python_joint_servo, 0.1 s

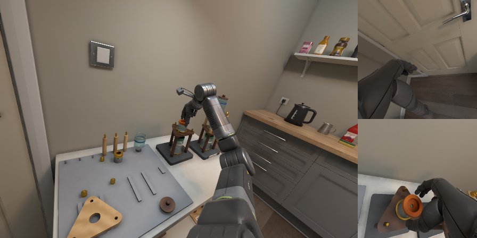R joints -30 79 88 83 53 -98 27, 326 -747 220, 3 1 -100, 50 -87 1, 64, tips 15 7 124, 23 86 125, 6 86 125, -10 41 62, -22 40 56. L joints 123 16 -53 77 64 -115 50, 568 79 383, 0 0 -100, -100 0 0, 96, tips 15 12 123, 21 -106 124, 4 -106 125, -13 -107 122, -28 -104 102. Torso joints 131. Base. Head -68 17. Camera 160 -90 498, 27 -89 -37, -90 -37 23
right.servo_j([-0.525, 1.377, 1.539, 1.445, 0.927, -1.705, 0.476])
right.gripper.move(0.064)
right.move_thumb(0.015, 0.007, 0.124)
right.move_index(0.023, 0.086, 0.125)
right.move_middle(0.006, 0.086, 0.125)
right.move_ring(-0.010, 0.041, 0.062)
right.move_little(-0.022, 0.040, 0.056)
left.servo_j([2.148, 0.281, -0.934, 1.353, 1.115, -2.001, 0.870])
left.gripper.move(0.096)
left.move_thumb(0.015, 0.012, 0.123)
left.move_index(0.021, -0.106, 0.124)
left.move_middle(0.004, -0.106, 0.125)
left.move_ring(-0.013, -0.107, 0.122)
left.move_little(-0.028, -0.104, 0.102)
torso.move(0.131)
base.move(0.000, 0.000, 0.000)
head.move(-1.189, 0.297)

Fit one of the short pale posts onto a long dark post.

right.servo_j([-0.510, 1.407, 1.557, 1.424, 0.919, -1.735, 0.464])
right.move_ring(-0.010, 0.041, 0.064)
right.move_little(-0.022, 0.040, 0.058)
head.move(-1.186, 0.298)
